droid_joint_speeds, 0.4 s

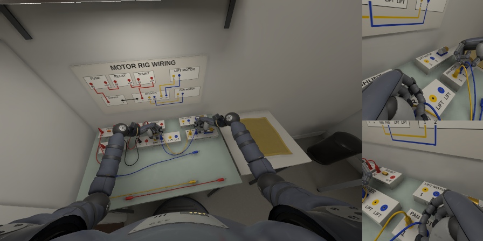R joints 20 21 -17 82 66 -67 -1, 533 -111 62, -29 58 -76, 92 39 -5, 0, tips 18 39 107, 20 51 107, 7 45 62, -10 43 56, -22 42 51. L joints 13 13 -5 85 66 -73 -5, 501 98 64, -31 -69 -66, -92 38 3, 0, tips 15 -41 105, 20 -51 107, 6 -45 62, -11 -43 56, -22 -42 50. Torso joints 752. Base. Camera 120 -3 678, 63 -2 -78, -4 -100 0

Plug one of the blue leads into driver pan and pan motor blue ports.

[0.01, -0.02, -0.01, -0.08, 0.00, 0.03, -0.05, 1.00, 0.000, 0.000, 0.000, 0.000, 0.000, 0.000, 0.000, 0.000, 0.000, 0.000, 0.000, 0.000, 0.000, 0.000, 0.000, 0.01, 0.00, -0.01, -0.09, 0.02, 0.03, -0.06, 1.00, 0.000, 0.000, 0.000, 0.000, 0.000, 0.000, 0.000, 0.000, 0.000, 0.000, 0.000, 0.000, 0.000, 0.000, 0.000, -0.003, 0.000, 0.000, 0.000]
